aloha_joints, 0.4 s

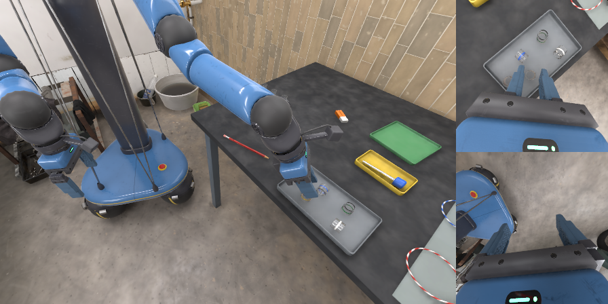R joints -32 14 88 0 -102 130, 459 25 13, 1 1 -100, 99 -13 1, 94. L joints 27 41 46 -21 -61 -138, 653 591 58, 25 49 -84, 89 -45 0, 32. Torso joints 584. Base. Camera 884 334 484, -66 16 -73, 23 97 0
[0.476, 0.721, 0.801, -0.375, -1.067, -2.412, 0.34, -0.565, 0.253, 1.535, 0.002, -1.772, 2.271, 1.00, 0.584, 0.000, 0.000, 0.000]

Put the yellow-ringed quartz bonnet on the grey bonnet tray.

[0.442, 0.613, 1.198, -0.351, -1.349, -2.487, 0.34, -0.565, 0.254, 1.534, 0.002, -1.771, 2.271, 1.00, 0.584, 0.000, 0.000, 0.000]
